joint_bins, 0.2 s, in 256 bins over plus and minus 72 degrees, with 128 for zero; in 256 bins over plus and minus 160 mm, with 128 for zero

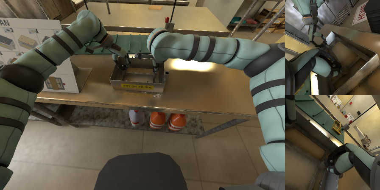R joints 97 50 -71 107 96 -115 133, 564 -103 956, 0 0 -100, 95 -33 0, 19, tips 5 23 104, 21 55 105, 5 55 104. L joints 89 40 -54 66 140 -97 -29, 592 65 956, 1 -1 -100, 17 99 -1, 20, tips 19 -22 104, 21 -57 105, 4 -53 105. Torso joints 181. Base. Camera 183 -5 1286, 56 -5 -83, -6 -100 1

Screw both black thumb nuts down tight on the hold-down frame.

128 128 128 128 128 128 128 14 122 118 134 129 131 129 128 131 129 128 128 128 128 128 128 128 17 132 138 134 129 123 130 128 125 130 128 128 128 128
